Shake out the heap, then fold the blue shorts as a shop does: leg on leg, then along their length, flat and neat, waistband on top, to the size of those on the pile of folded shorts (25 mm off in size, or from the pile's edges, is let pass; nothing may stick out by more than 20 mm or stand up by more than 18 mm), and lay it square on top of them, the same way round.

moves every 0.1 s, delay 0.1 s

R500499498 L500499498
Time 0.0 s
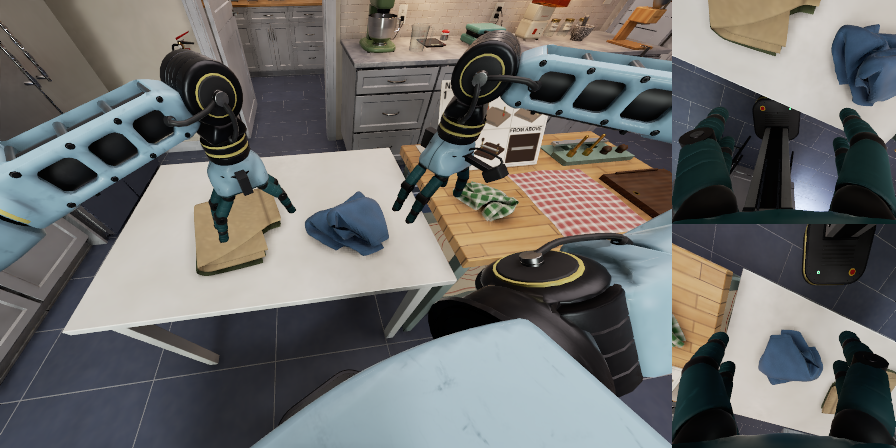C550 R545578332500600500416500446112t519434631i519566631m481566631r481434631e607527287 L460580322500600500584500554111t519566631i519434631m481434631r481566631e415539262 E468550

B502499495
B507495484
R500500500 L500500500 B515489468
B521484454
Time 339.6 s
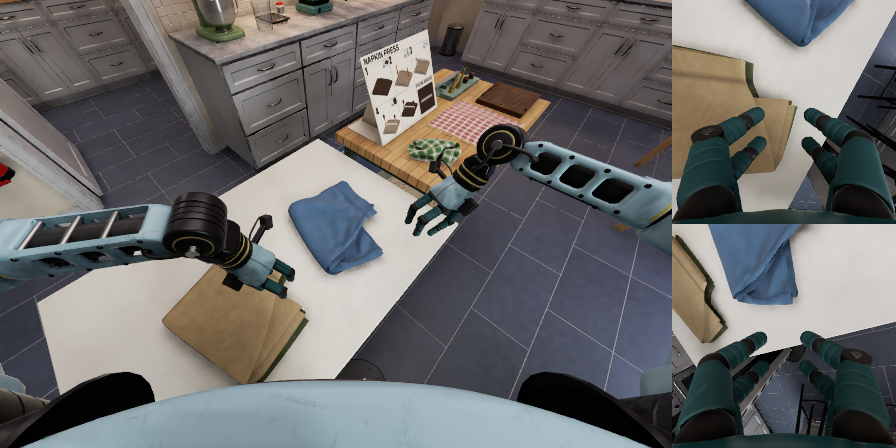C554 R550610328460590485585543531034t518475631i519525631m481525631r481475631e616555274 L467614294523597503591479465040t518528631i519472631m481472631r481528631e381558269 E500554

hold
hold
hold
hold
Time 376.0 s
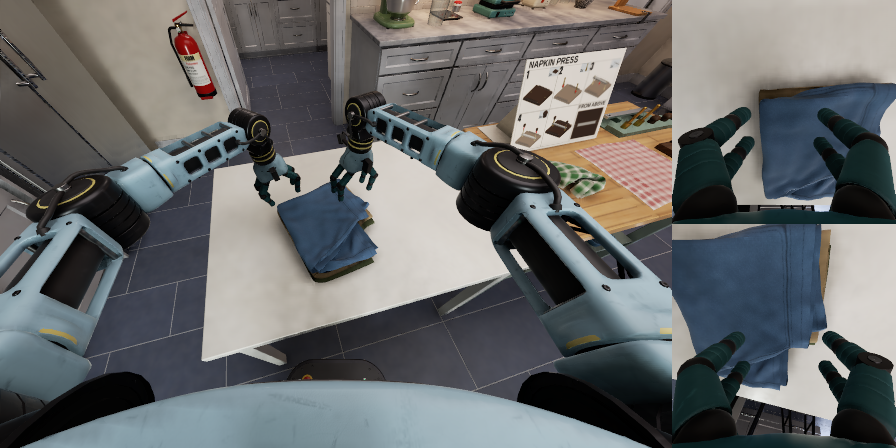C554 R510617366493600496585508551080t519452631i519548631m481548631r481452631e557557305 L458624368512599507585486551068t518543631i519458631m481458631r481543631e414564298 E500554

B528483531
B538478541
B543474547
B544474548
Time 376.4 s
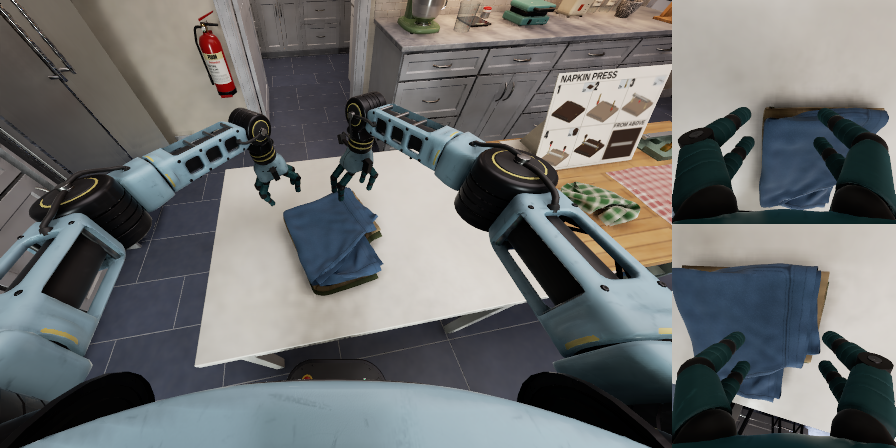C554 R510618367493600495585509551080t519452631i519548631m481548631r481452631e556557305 L458624369512599507585486551068t518543631i519458631m481458631r481543631e415564297 E500554

B541476546
B535479539
B526484529
B514491516
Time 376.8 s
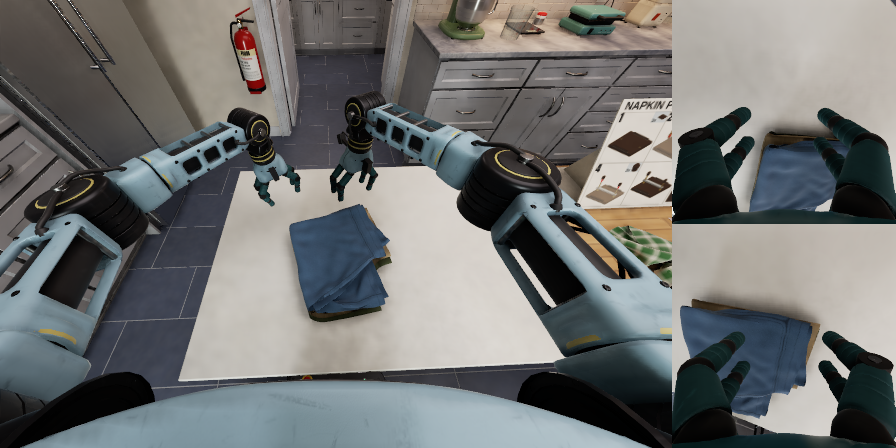C554 R510618366493600495585509551080t519452631i519548631m481548631r481452631e557556303 L458624367512599507585486551068t518543631i519458631m481458631r481543631e413563296 E500554

hold
hold
hold
hold
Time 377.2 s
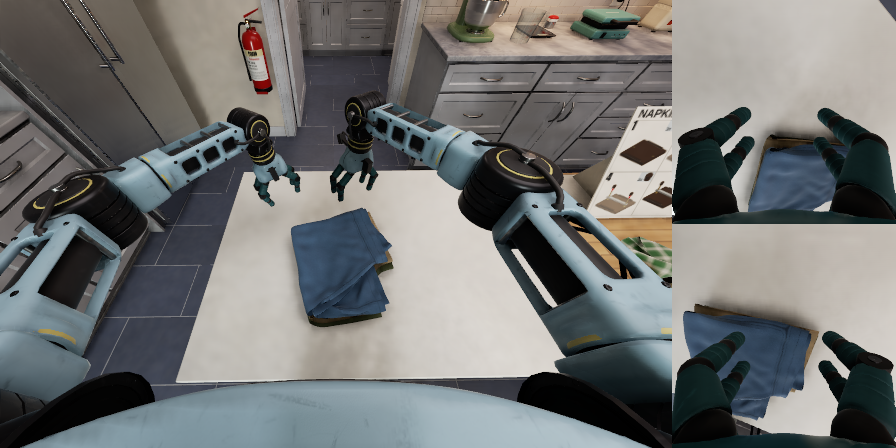C554 R510617366493600496585508551080t519452631i519548631m481548631r481452631e557557305 L458623368512599507585486551068t518543631i519458631m481458631r481543631e414563297 E500554

hold
hold
hold
hold
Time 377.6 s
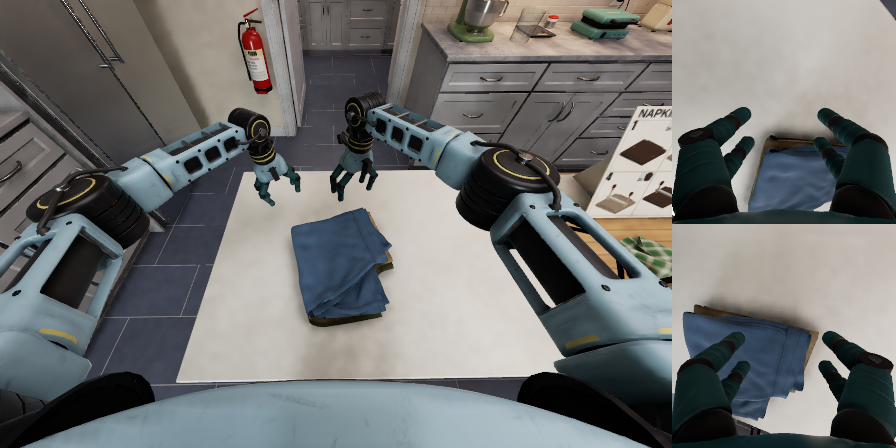C554 R510618366493600495585509551080t519452631i519548631m481548631r481452631e557557304 L458624368512599507585486551068t518543631i519458631m481458631r481543631e414563297 E500554

R503499493500501500500t500501500i500499500m500499500r500501500 L503499494500501501500r500499500
R505501489500502499500t500505500i500492500m500492500r500507500 L506500490500502501500t500498500i500502500m500501500r500498500
R509502483501504499500t500504500i500496500m500496500r500504500 L510500486499503502500t500499500i500501500r500499500
R511503479501504499500t500507500i500489500m500489500r500510500 L512500482499504502500t500499500r500499500
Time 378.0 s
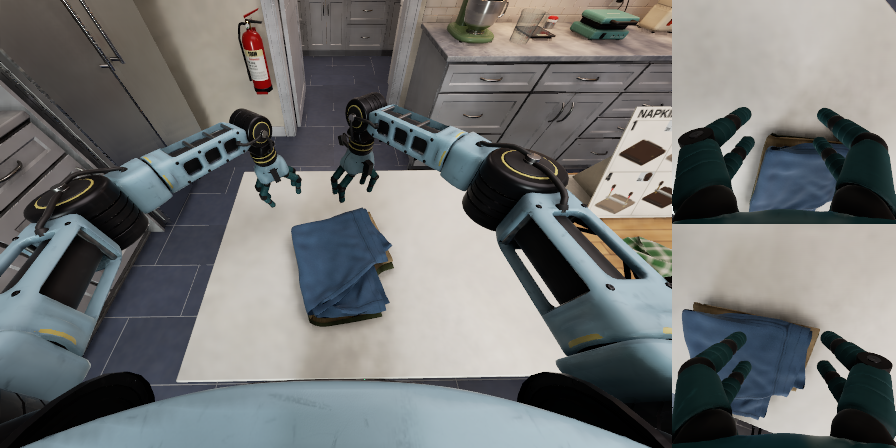C554 R512618363493600496587508549072t519455631i519544631m481544631r481456631e562557304 L460624366511599507586487550067t518542631i519459631m481458631r481542631e413564296 E500554

R512503476501505499500t500503500i500498500m500498500r500503500 L514500480499505503500t500499500m500501500r500499500
R511505475500505498500t500507500i500490500m500490500r500510500 L514501480498506503500i500501500
R511506476500505498500t500503500i500499500m500499500r500502500 L513502481498506503500t500495500i500507500m500506500r500493500
R511507477500505498500t500507500i500489499m500489499r500510499 L512503482498505503500t500498500i500502500m500502500r500498500
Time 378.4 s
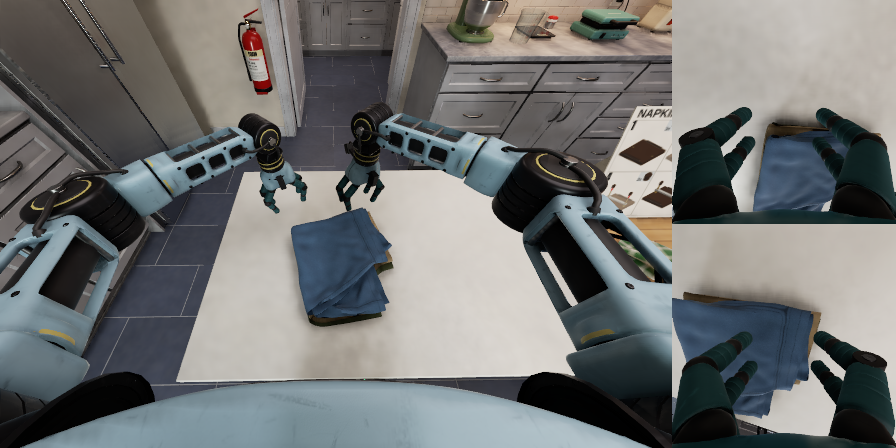C554 R515620356495600498589505544059t519461631i519537631m481537631r481463631e572557303 L464625359508600504589491544063t518540631i519460631m481460631r481540631e413564296 E500554

R510507478500505498500t500503500i500499500m500499500r500501500 L512503482499505503500t500496500i500505500m500505500r500494500
R510508478500505498500t500506499i500490499m500490499r500510499 L512503483499505503500t500500501i500499500m500501500r500501500
R510509478500505498500t500503500i500500501m500500501r500501500 L512504483498505503500r500501500
R510509479500506499500t500505500i500492499m500492499r500508499 L512505484498505502500t501500500i500499500r500501500
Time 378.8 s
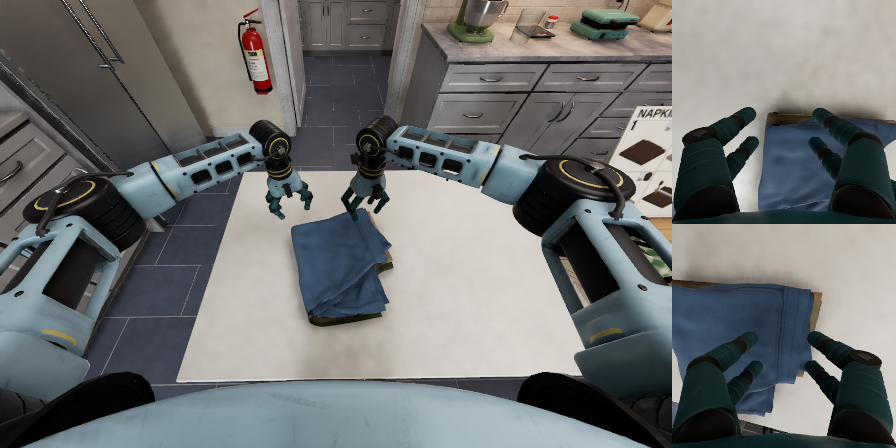C554 R519623349497600499592503539047t519467631i519530631m481530631r481470631e580558301 L468626354504600503592495539059t518538632i519462631m481463631r481538631e413564297 E500554

R509510479500506499500i500500501m500500501r500500501 L512505485498506502500t500499500
R509510480500505498500t500505499i500491498m500491498r500509498 L511505485499506503500t500500499i500501500m500501500r500499500
R509511480500504498500t500504500i500499500m500498500r500502500 L511505486499505503500t500496499i500507499m500507499r500493499
R509511481500503498500t500506499i500491498m500491498r500509498 L510506487499504502500t500499500i500501500m500501500r500499500
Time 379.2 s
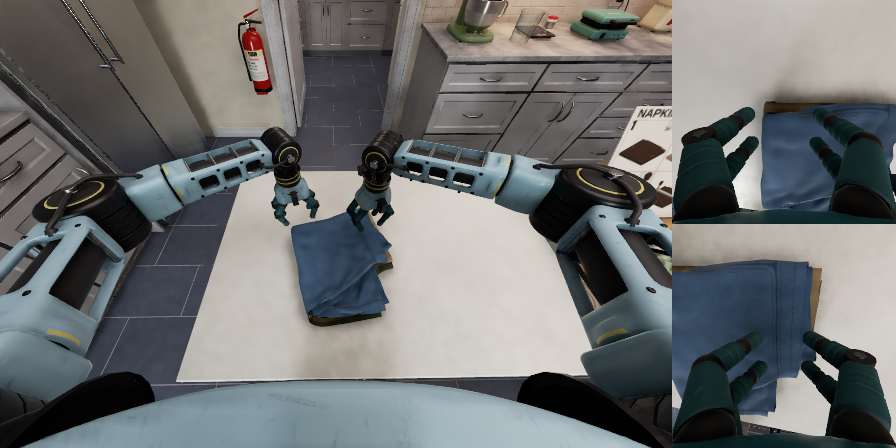C554 R522626342499600500594501533037t519472630i519525630m481525630r481475630e585559299 L472628349501600501594499533057t519537631i519463631m481464631r481536631e415565297 E500554

R508512482500502499500t500503501i500497501m500497501r500503501 L510508488t500495500i500506500m500506500r500494500
R508513482t500509501i500497501m500497501r500503501 L510510488t500499500i500502500m500501500r500498500
R508515483t500504501i500497501m500497501r500503501 L509513489i500500501m500499500r500500501
R508516483t500505500i500496500m500496500r500504500 L509514490i500499500m500498500r500501500
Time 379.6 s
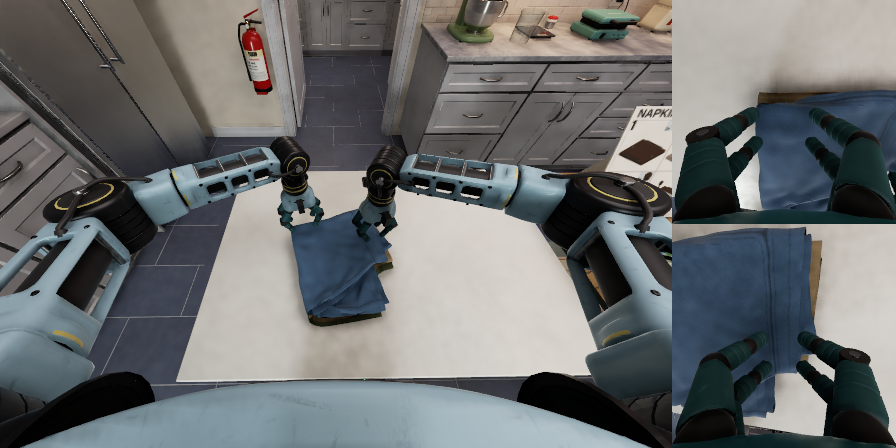C554 R525631336500600500595500531025t519480631i519521631m481521631r481479631e589561297 L476632345500600500595500531051t519534631i519467631m481467631r481533631e416567297 E500554

R506515486t500505500i500495500m500495500r500505500 L507513492m500499500
R505512489i500495500m500495500r500505500 L505511493
R502507493t500506498i500492498m500492498r500508498 L503507495
R501503496t500501500i500498500m500498500r500502500
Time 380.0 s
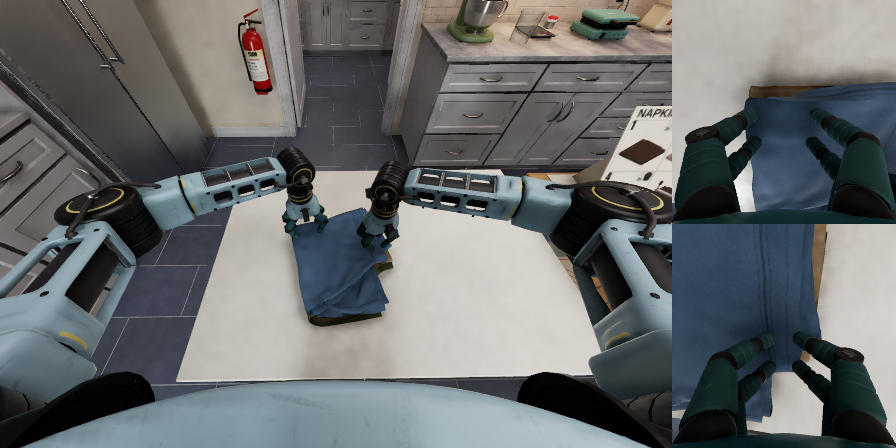C554 R527636332500600500595500531014t519485631i519515631m481515631r481485631e592563295 L478636343500600500595500531052t519534631i519466631m481466631r481534631e417569297 E500554

hold
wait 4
L499499500
R499499500
hold
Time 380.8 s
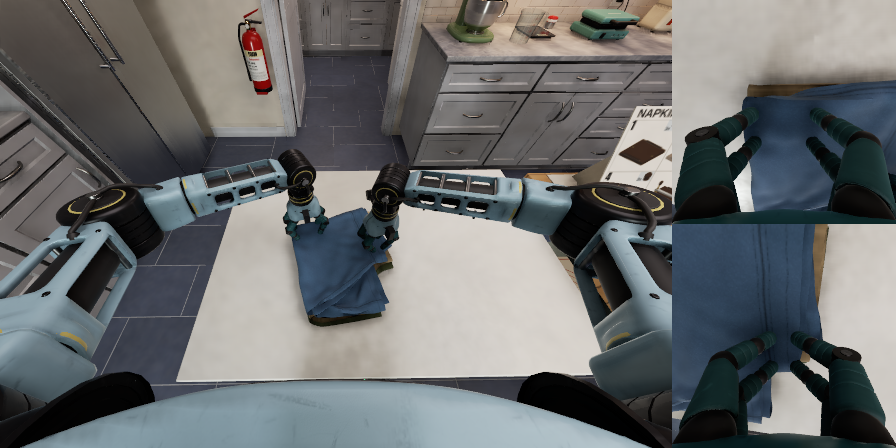C554 R527636332500600500595500531014t519485631i519515631m481515631r481485631e592563295 L478636343500600500595500531052t519534631i519466631m481466631r481534631e417569297 E500554

L499499499
R500500499
hold
hold
R500503499 L500503499
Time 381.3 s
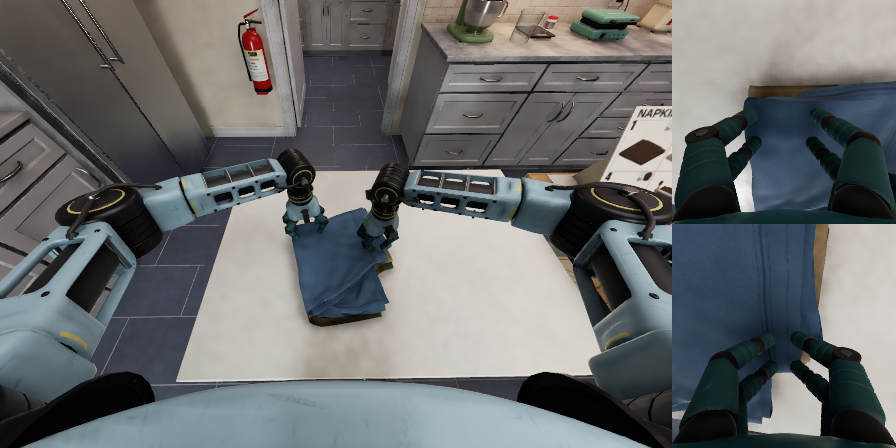C554 R527636332500600500595500531014t519485631i519515631m481515631r481485631e591563295 L477636343500600500595500531052t519534631i519466631m481466631r481534631e417569297 E500554

R499506499 L500507498
R498509499 L500509498
R498510499 L500510498
R498510499 L499510498
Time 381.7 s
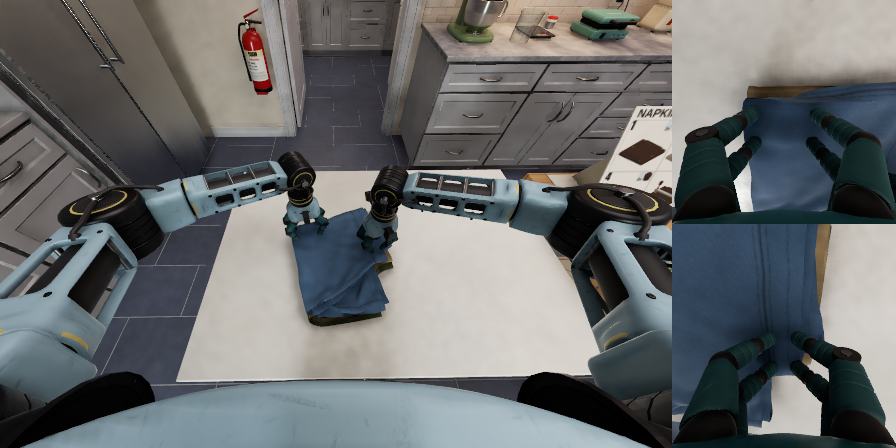C554 R526638332500600500595500531014t519485631i519515631m481515631r481485631e591564295 L477638343500600500595500531052t519534631i519466631m481466631r481534631e417570297 E500554

R498510498 L499509498
L500506498
R499503499
hold
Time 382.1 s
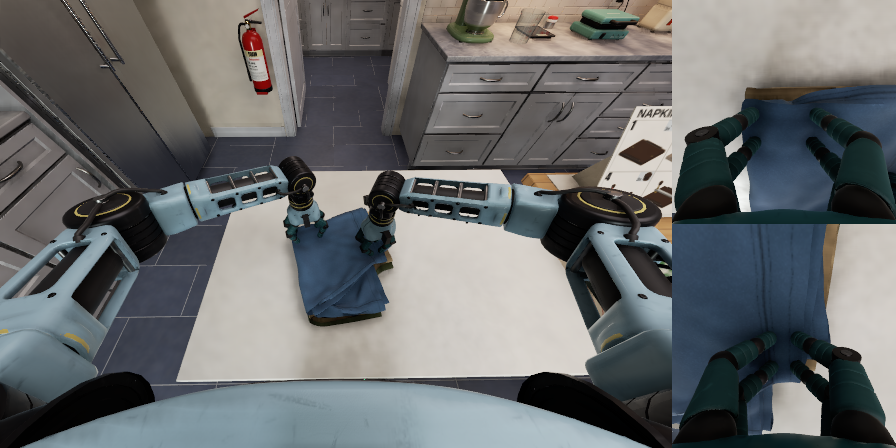C554 R526641332500600500595500531014t519485631i519515631m481515631r481485631e590566296 L477641343500600500595500531051t519534631i519466631m481466631r481534631e418571297 E500554

Lr500501500
R500500500500501500500 Lt500500501
hold
Li500499501
L500502499r500501501
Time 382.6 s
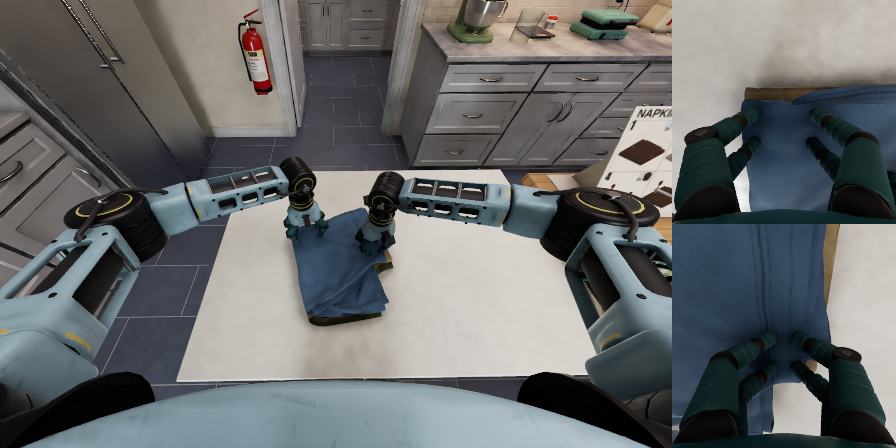C554 R526642332500600500595500530014t519485631i519515631m481515631r481485631e590566296 L477641343500600500595500531051t519534632i519466631m481465631r481534631e418571297 E500554

Rt500500499 L500503499
Rr500499501
Lm500501500r500502500
R500500499 L500504498t500501500
hold
Rr500499500
Rt500500501 Lt500502499
Rr500498500
L500504499
hold
Lr500502500
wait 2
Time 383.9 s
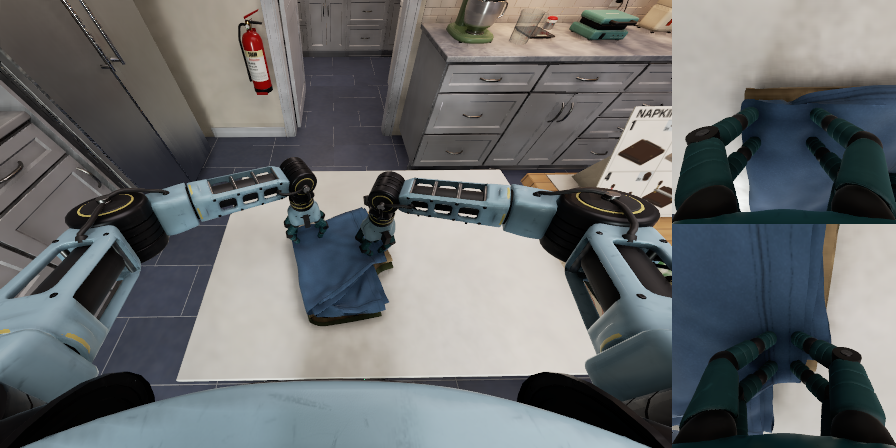C554 R526642332500600500595500530014t519485631i519515631m481515631r481485631e590566296 L477641343499600500595500531052t518534631i519466631m481466631r481534631e418571297 E500554

Lt499500501i500499500
R500501500 Lm500502501
R500502500
Rr500499501
R500503499 Lt500501500
hold
R500504500 Lt501501500
R500500500
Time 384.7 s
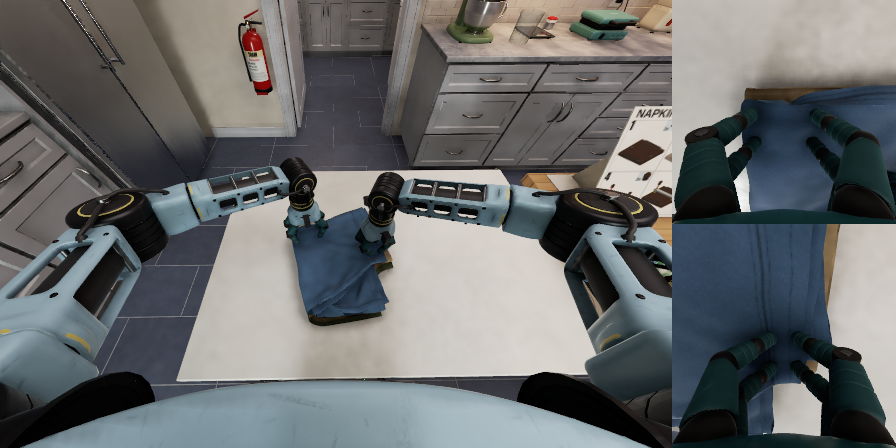C554 R526642333500600500595500530014t519485631i519515631m481515631r481485631e590566296 L477641343499600500595500531052t518534631i519466631m481466631r481534631e418571297 E500554

hold
Lr500502500
Rt499500499
Lm500501500
Rr500498500
R501500499
R502501500500499501500 Lt500500499
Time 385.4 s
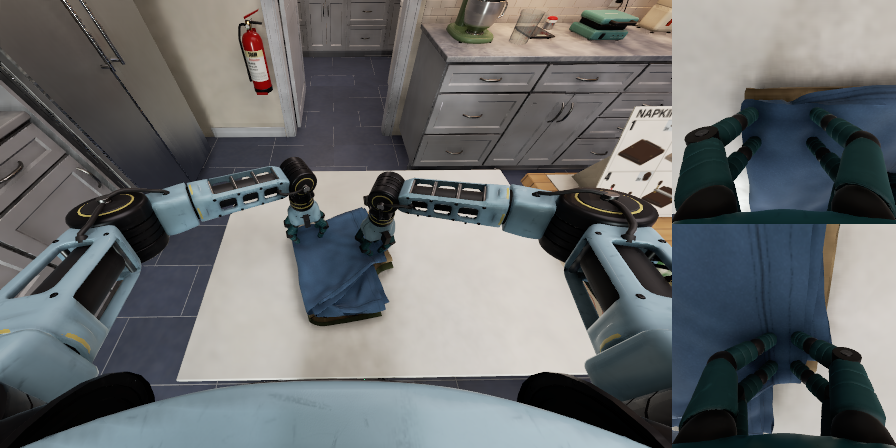C554 R526642332500600500595500530014t518485630i519515631m481515631r481485631e590566296 L477641343499600500595500531052t519534631i519466631m481466631r481534631e418571297 E500554

R503501500t501498501i500499500r500499500 Lt500500499i500499500
R504501501t501502499i500494498m500495498r500506498 Lt500501500i500499500
R504500501t501505498i500491496m500490496r500511496 Lt500500501i500500501
R505501501i500492497 Li500500501m500502500
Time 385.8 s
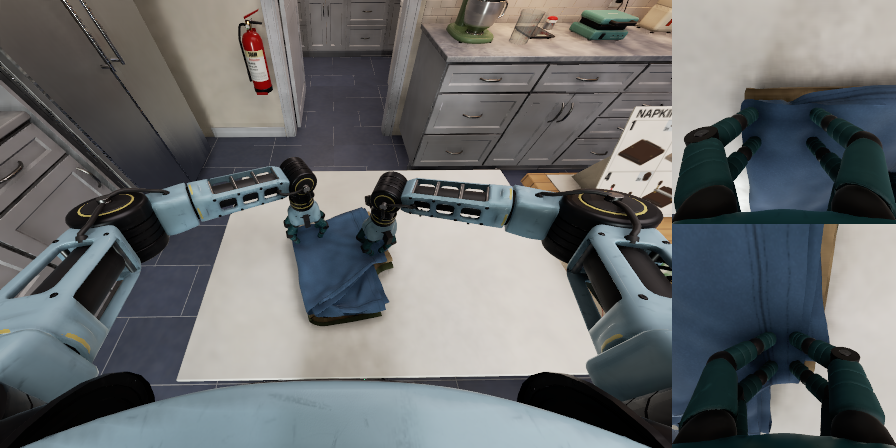C554 R527642333499600500595501531010t519485630i519512630m481512630r481487630e591566296 L477641343499600500595500531052t519534631i519466631m481466631r481534631e418571297 E500554

Ri500495498m500495498r500506498
Rt500501500i500499500m500499500r500501500
Rt500499501i500502501m500501501r500499501
Rt500498502i500504502m500503502r500498502 Li500500499r500503501
Ri500504502r500497501 Lm500501500
Rr500498501
Rm500502501 Li500500501
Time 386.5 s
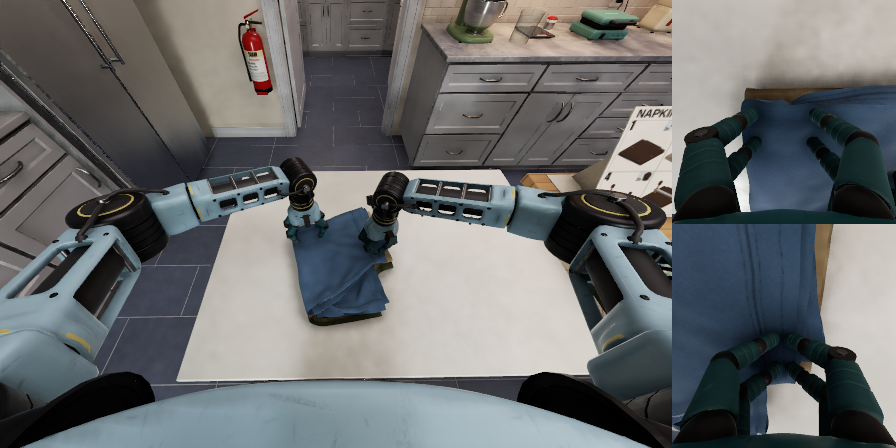C554 R528642333499600500595501531005t519488630i519509630m481510630r481491630e591566295 L477641343500600500595500531052t518534631i519466631m481466631r481535632e418571297 E500554

Ri500502501 Lt499501500r500501500
Rr500499501
hold
Ri500502501
Rr500498501 Lr500500499
R502501500500500499500
R503501501 Lt501501499
R504501501
R504501501 Lr500500501
R505501501m500502501 Lr500499501
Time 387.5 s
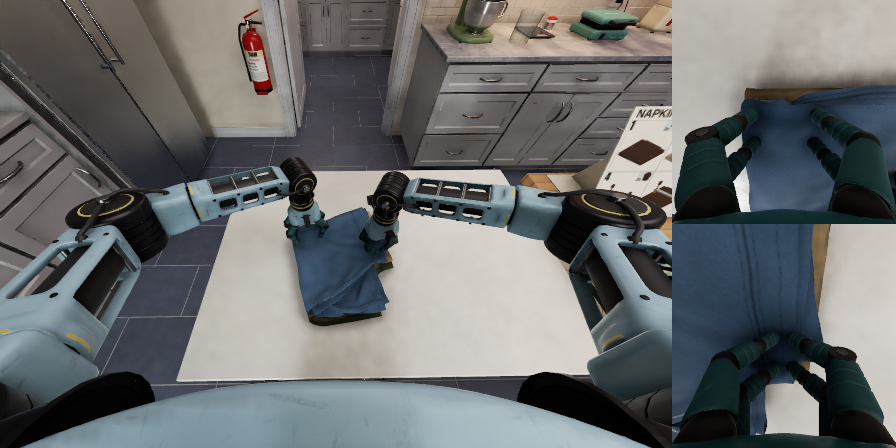C554 R529642333500600500595500531006t519487631i519510630m481510630r481489631e592566295 L477641343500600500595500531052t519534630i519466631m481466631r481535630e418571297 E500554

R505501501
R505501501
R505501501
Lt500500501r500499500
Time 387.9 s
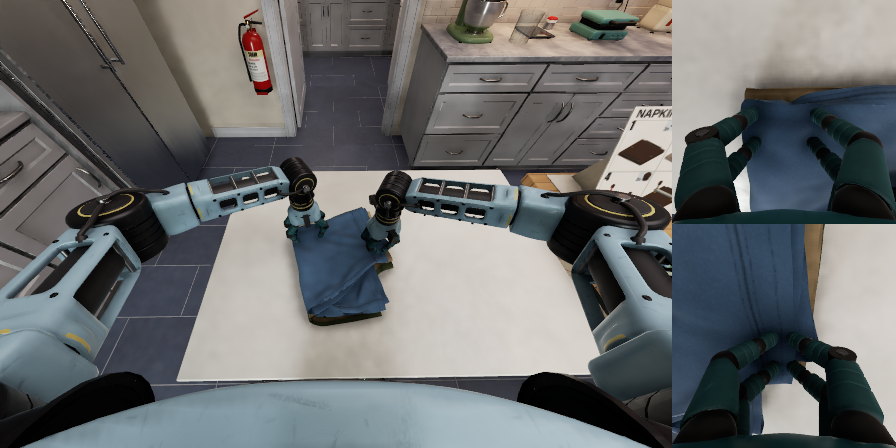C554 R530642334500600500595500531007t519487631i519510630m481511630r481489631e592566295 L477641343500600500595500531052t519535630i519466631m481466631r481535631e418571297 E500554

hold
hold
R501501499501500499500
R500501499502500495500 Lr500498500
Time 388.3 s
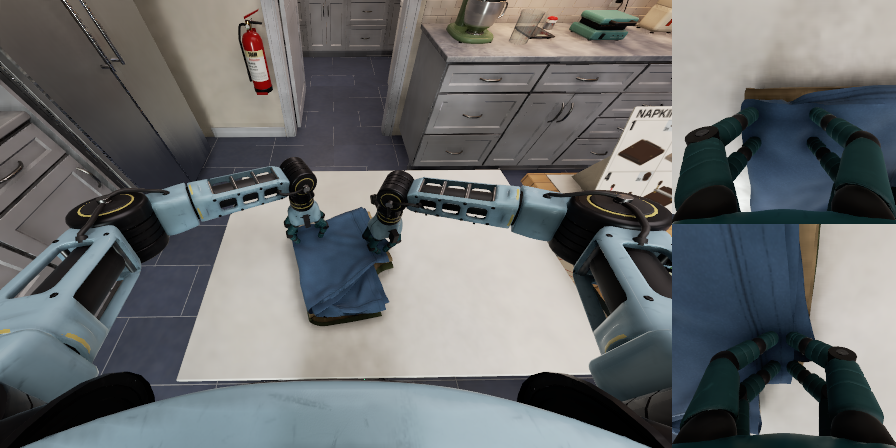C554 R531642334500600500595500531007t519487631i519510630m481511630r481488631e593566295 L477641343500600500595500531052t519534631i519466631m481466631r481535631e418571297 E500554

R499501499503501489500
R499500499504501485500
R499500500505500483500
R501501500505500484500
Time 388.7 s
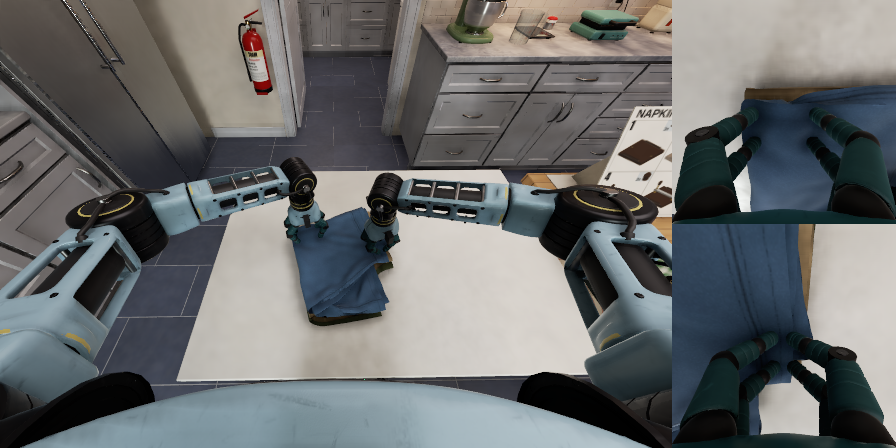C554 R531642334514599505594485530008t519486631i519510630m481511631r481488631e587565298 L477641343500600500595500531052t519534631i519466631m481466631r481535631e418571297 E500554

R502501500504500486500
R504501500503500491500 Lt499500500
R505501501502500495500
R505500501 Lm500501501
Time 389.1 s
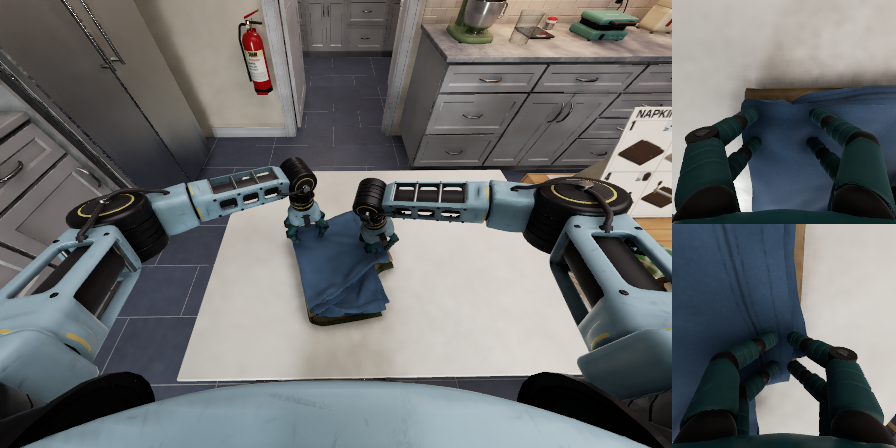C554 R531642334526596509591473530008t519486631i519511630m481512631r481488631e583564300 L478641343500600500595500531052t518534631i519466631m481466631r481535631e419571297 E500554

R505500501
Lt500501500r500498499
R503500500
hold
